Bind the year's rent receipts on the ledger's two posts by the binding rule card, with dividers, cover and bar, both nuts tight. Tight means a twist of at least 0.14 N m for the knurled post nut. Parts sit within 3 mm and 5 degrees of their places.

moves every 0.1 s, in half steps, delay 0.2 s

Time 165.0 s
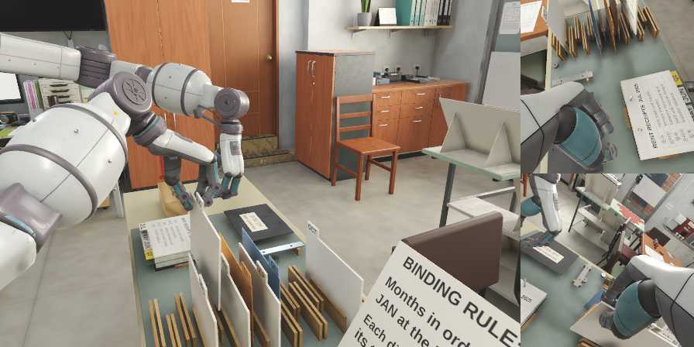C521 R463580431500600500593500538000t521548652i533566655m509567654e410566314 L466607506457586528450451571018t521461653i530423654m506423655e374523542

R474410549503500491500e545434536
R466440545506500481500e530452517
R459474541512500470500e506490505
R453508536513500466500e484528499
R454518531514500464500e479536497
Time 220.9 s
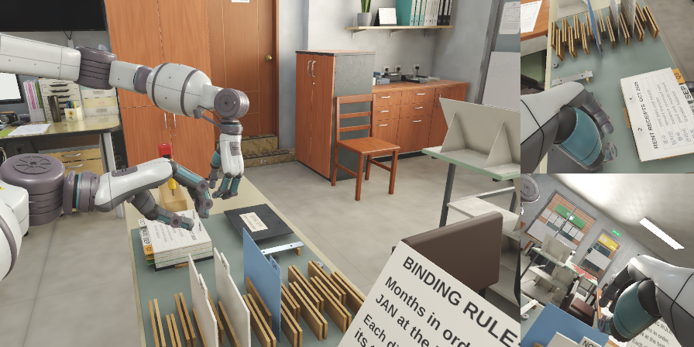C521 R470577400557579523573439530014t521541653i534575655m509575654e391556267 L465607506456586528450451572018t521461653i530423654m506423655e374524542

R548512457486502539500
R547512461484500537500
R544514464486500536500
R540518466487500534500
R537522469489500533500
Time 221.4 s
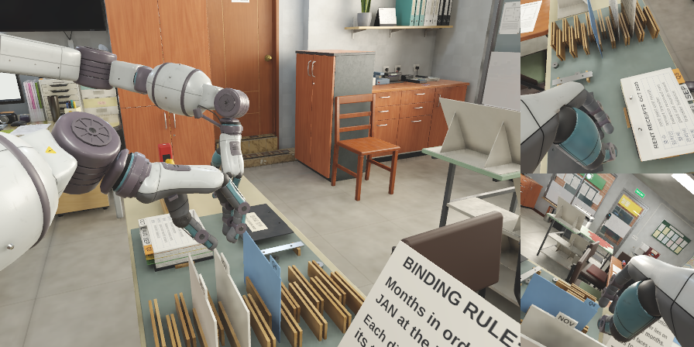C521 R483580387528595511588470536014t521541653i534575655m509575654e400538264 L466607506457586528450451571018t521461653i530423654m506423655e374523542

R534530472490500529500
R527540476491500522500e519486521
R515550487493502513500e510502515
R504552496e502516510
R499538499500500500500
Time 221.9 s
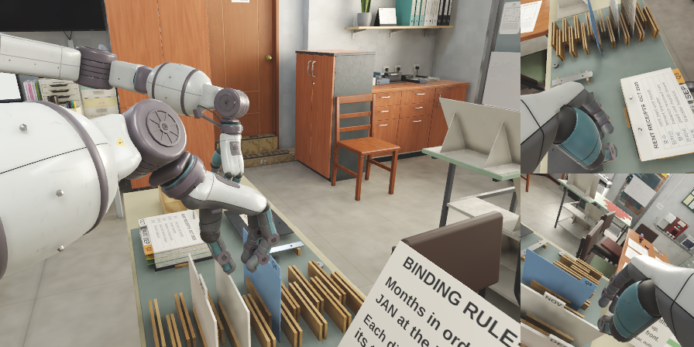C521 R491587379502600501593498538014t521541653i534575655m509575654e406531269 L466607506457586528450451572018t521461653i530423654m506423655e374523542

hold
hold
hold
hold
hold
